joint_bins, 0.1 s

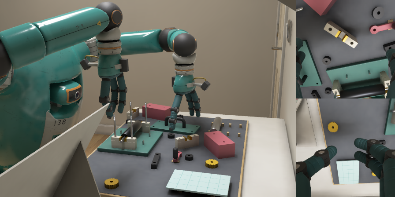R joints 113 72 -61 116 108 -100 -25, 431 -172 1009, 0 1 -100, -14 99 1, 26, tips 0 -22 146, 12 21 147, -12 21 147. L joints 110 50 -71 92 -86 93 -34, 532 91 912, 0 1 -100, -16 -99 -1, 126, tips 0 74 145, 12 -73 146, -12 -74 147. Torso joints 400. Base. Camera 898 -932 1285, -42 87 -27, 90 43 -2

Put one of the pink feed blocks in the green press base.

128 128 128 128 128 128 128 53 128 128 128 128 128 128 128 128 128 128 125 127 118 127 128 135 255 128 128 128 128 128 128 128 128 128 128 128 128 128
